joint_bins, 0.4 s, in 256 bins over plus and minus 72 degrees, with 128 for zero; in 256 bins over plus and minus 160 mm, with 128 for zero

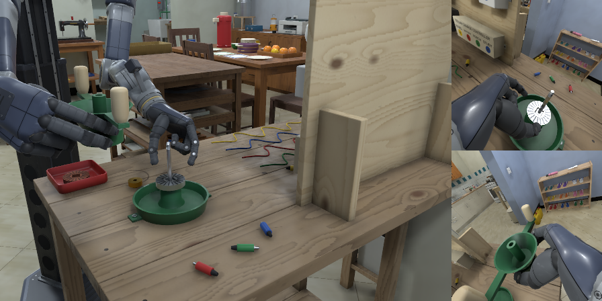R joints 51 46 0 61 61 -84 2, 569 -472 1048, 36 77 -53, 90 -43 -1, 49, tips 15 13 125, 23 78 126, 5 77 125, -10 43 56, -22 41 51. L joints -64 34 24 62 -41 -41 95, 535 -235 911, 30 -68 -67, -92 -40 0, 40, tips 15 -9 124, 15 -83 126, 6 -45 63, -11 -43 56, -22 -42 51. Torso joints 641. Base. Camera 947 -855 1209, -40 84 -36, 90 43 0

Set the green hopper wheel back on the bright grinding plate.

112 87 126 186 87 162 182 93 128 128 128 128 128 128 128 128 128 128 128 128 128 128 128 130 116 130 154 139 119 118 134 128 132 128 128 123 128 128 129 136 128 130 135 128 129 132 128 128 128 128
